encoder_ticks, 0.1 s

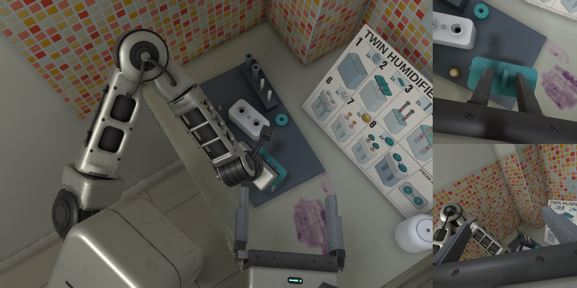R joints 80 12 -33 122 -118 71 41, 363 80 544, 40 91 -10, 89 -41 -17, 110. L joints -53 139 31 127 -120 55 113, 431 251 125, 44 18 -88, 36 -93 -1, 34. Torso joints 470. Base. Camera 258 -7 1108, 8 34 -94, 93 -36 -5
2954,2185,1672,3432,702,2861,2510,110,1444,3625,2396,3495,681,2675,3333,34,470,0,0,2048

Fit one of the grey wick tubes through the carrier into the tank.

2955,2185,1672,3432,702,2861,2510,110,1479,3614,2395,3502,715,2678,3302,34,470,0,0,2048
